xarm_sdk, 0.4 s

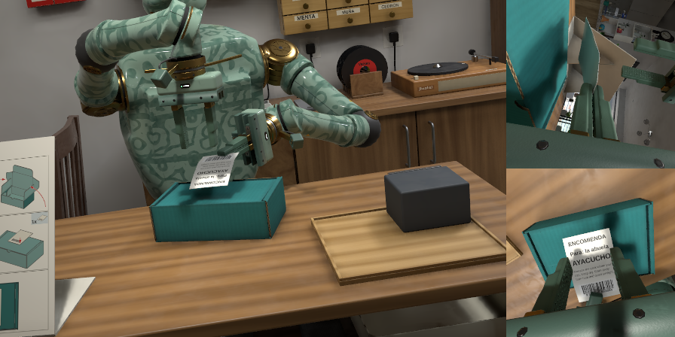R 659 -125 1028, -1 1 -100, -53 -85 0, 44. L 583 -61 972, 54 -83 -10, 5 -9 100, 0. Base. Camera 1817 -371 1300, -92 27 -28, 32 94 -13
right.set_servo_cartesian([658.7, -125.1, 1028.3, -179.9, 0.5, -31.8])
right.set_gripper_position(342)
left.set_servo_cartesian([583.2, -60.6, 972.4, 95.6, -0.4, 33.0])
left.set_gripper_position(2)
base.move(0.0, 0.0, 0.0)

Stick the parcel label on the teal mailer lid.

right.set_servo_cartesian([659.4, -124.3, 951.8, -180.0, 0.6, -32.3])
left.set_servo_cartesian([584.4, -60.2, 942.1, 103.5, 3.1, 32.6])
left.set_gripper_position(3)
